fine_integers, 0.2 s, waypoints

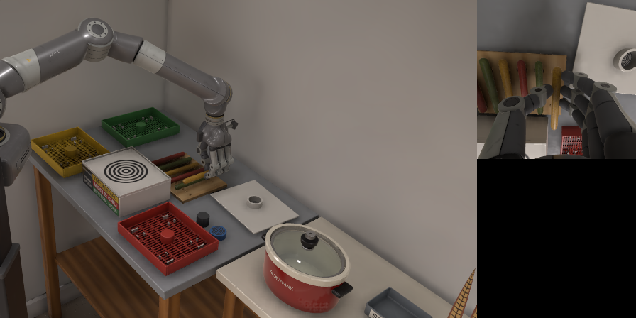R 393 -603 84, -1 -2 -100, -75 -66 2, 12, tips 0 -19 175, 30 17 178, 0 17 178, -30 17 178. Base. Camera -1216 -614 1085, 86 -4 -51, 1 -99 10
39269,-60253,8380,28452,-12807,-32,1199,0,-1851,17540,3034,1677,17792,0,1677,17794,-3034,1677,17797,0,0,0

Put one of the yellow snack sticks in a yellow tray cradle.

39463,-58816,11749,27655,-14013,560,0,0,-1189,17310,3034,1311,17686,0,1306,17684,-3034,1293,17681,65,0,0
